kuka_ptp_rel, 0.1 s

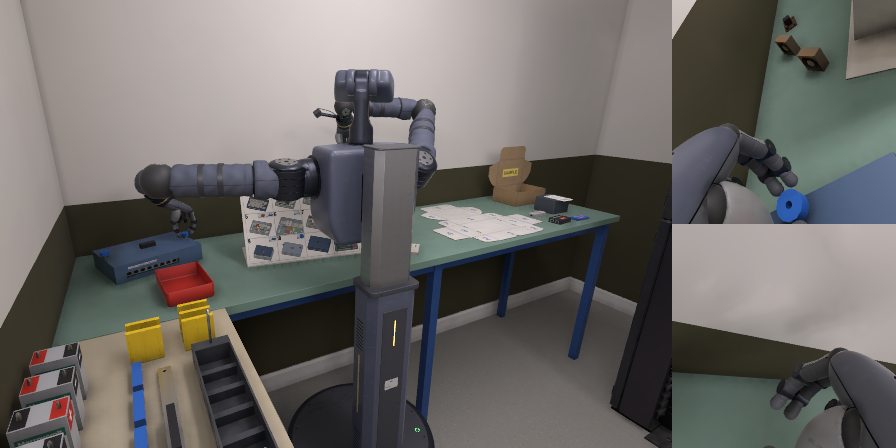R joints 129 36 -97 116 89 -102 104, 465 -144 329, 0 0 -100, 86 -50 0, 30, tips 15 24 124, 24 69 125, 6 69 125, -10 40 66, -21 39 60. L joints 99 79 -112 77 131 -65 -76, 491 478 82, 0 0 -100, -47 88 0, 28, tips 16 -25 124, 23 -68 125, 6 -68 125, -10 -39 63, -21 -39 57. Torso joints 693. Base. Camera -947 565 547, 86 -42 -31, -44 -90 1

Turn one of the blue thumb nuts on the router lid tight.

R: PTP_REL {A1 -0.08, A2 -0.01, A3 -0.06, A4 -0.13, A5 -0.09, A6 0.07, A7 -0.12}
L: PTP_REL {A1 -0.06, A2 -0.16, A3 -0.02, A4 -0.17, A5 0.07, A6 0.01, A7 -0.03}
L: GRIP(28.5)
L: SET_little({little_x -0.4, little_y -0.3, little_z 1.5})
